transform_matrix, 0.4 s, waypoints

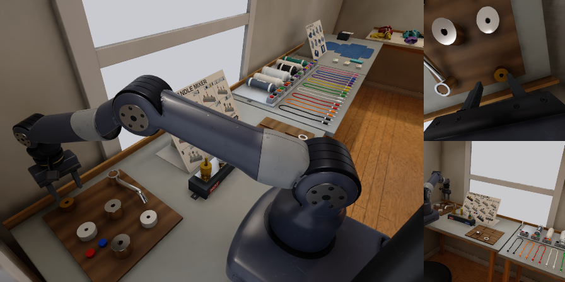R 677 256 87, -1 -1 -100, 7 100 -1, 55. Base. Camera 56 388 655, 45 -65 -61, -81 -59 3
matrix: -0.997 0.073 -0.009 0.677 0.073 0.997 -0.009 0.256 0.008 -0.010 -1.000 0.087; gripper: 0.055
base: 0.000 0.000 0.000

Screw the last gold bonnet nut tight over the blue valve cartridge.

matrix: -1.000 0.018 -0.003 0.689 0.018 1.000 0.001 0.269 0.003 0.001 -1.000 0.065
